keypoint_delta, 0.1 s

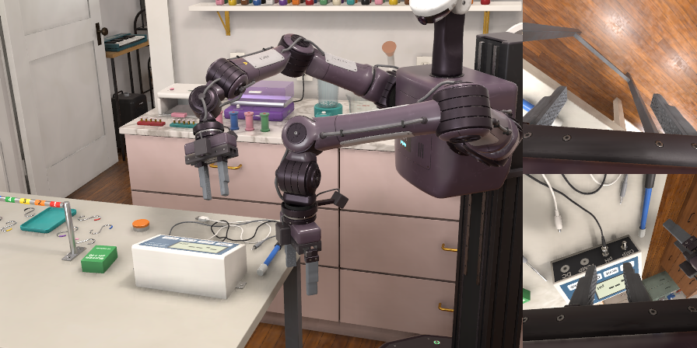R -123 551 1383, 9 82 -57, 89 -32 -32, 34. L 51 658 1198, 0 100 0, 29 0 -96, 110. Camera 688, -1 35 94, 100 4 0

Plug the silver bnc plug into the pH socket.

R499502499501500500501499500 L499501500
